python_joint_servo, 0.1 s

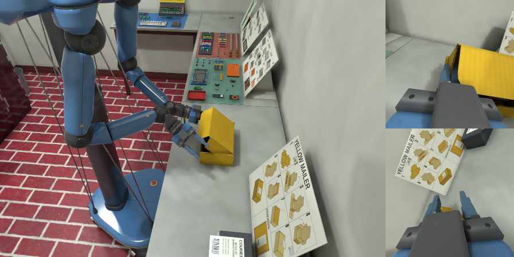R joints -35 -24 116 -58 -65 114, 425 -185 969, 79 -38 -47, -61 -55 -58, 49. L joints -32 -20 88 -104 -32 115, 461 112 898, 98 -1 -19, 0 -100 3, 6. Torso joints 781. Base. Camera 478 -954 1773, -9 74 -66, 99 11 0
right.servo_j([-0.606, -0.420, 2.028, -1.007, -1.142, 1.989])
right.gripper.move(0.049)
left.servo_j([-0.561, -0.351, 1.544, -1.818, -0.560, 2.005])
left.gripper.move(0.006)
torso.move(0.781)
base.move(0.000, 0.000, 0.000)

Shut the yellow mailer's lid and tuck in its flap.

right.servo_j([-0.525, -0.309, 2.171, -0.647, -1.336, 1.991])
right.gripper.move(0.081)
left.servo_j([-0.560, -0.349, 1.543, -1.814, -0.559, 2.002])
left.gripper.move(0.000)
